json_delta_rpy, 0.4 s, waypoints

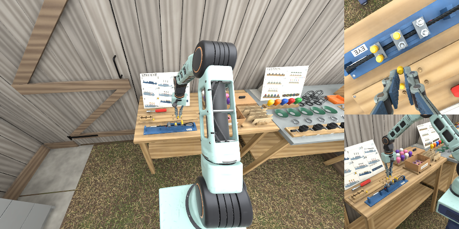R 581 11 98, 2 0 -100, 25 97 0, 12. Base. Camera 0 126 725, 68 -8 -73, -12 -99 0

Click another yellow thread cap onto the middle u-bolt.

{"arm": {"position": {"x": -25.0, "y": 27.2, "z": 10.7}, "rotation": {"roll": 0.0, "pitch": 0.1, "yaw": 13.0}, "grip": 0.00}}
